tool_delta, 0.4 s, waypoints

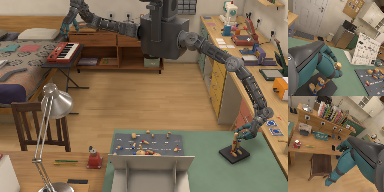R -482 576 1739, 0 100 0, -52 0 -85, 96, tips 15 -12 123, 21 106 124, 4 106 125, -13 107 122. L 547 1016 1224, -87 49 3, 3 -1 100, 21, tips 15 -21 125, 15 -70 125, 7 -44 66, -10 -42 60. Base. Camera 1186, 0 52 85, 100 0 0

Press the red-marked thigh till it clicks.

R500500500t500500500 L508500495498498501498t499498500i500500501m499500507r500501506 B500500500
